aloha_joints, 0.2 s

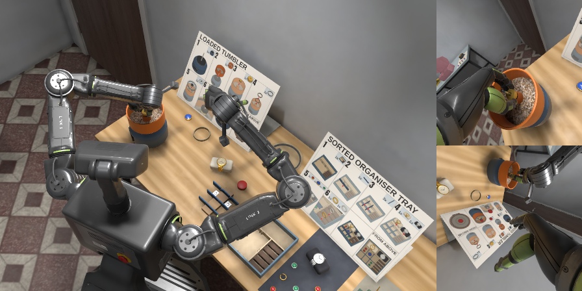R joints 114 43 -73 109 88 -74 -46, 497 -113 358, 82 -17 -55, -1 95 -31, 96, tips 15 -12 123, 21 106 124, 4 106 125, -13 107 122, -28 104 102. L joints 119 34 -115 109 81 -102 131, 479 222 145, 2 3 -100, -43 -90 -4, 22, tips 15 -30 124, 24 -66 125, 6 -67 125, -10 -40 65, -21 -39 59. Torso joints 318. Base. Camera -410 -533 1522, 51 26 -82, 44 -90 -1
[2.080, 0.598, -2.006, 1.897, 1.415, -1.782, 2.294, 0.23, 0.015, -0.030, 0.124, 0.024, -0.066, 0.125, 0.006, -0.067, 0.125, -0.010, -0.040, 0.065, -0.021, -0.039, 0.059, 1.993, 0.758, -1.269, 1.900, 1.535, -1.294, -0.796, 1.00, 0.015, -0.012, 0.123, 0.021, 0.106, 0.124, 0.004, 0.106, 0.125, -0.013, 0.107, 0.122, -0.028, 0.104, 0.102, 0.318, 0.000, 0.000, 0.000]

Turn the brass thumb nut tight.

[2.113, 0.767, -2.001, 2.069, 1.234, -1.568, 1.908, 0.07, 0.016, -0.035, 0.123, 0.023, -0.060, 0.124, 0.006, -0.061, 0.123, -0.010, -0.040, 0.063, -0.020, -0.039, 0.057, 1.994, 0.756, -1.268, 1.895, 1.537, -1.296, -0.798, 1.00, 0.015, -0.012, 0.123, 0.021, 0.106, 0.124, 0.004, 0.106, 0.125, -0.013, 0.107, 0.122, -0.028, 0.104, 0.102, 0.317, 0.000, 0.000, 0.000]
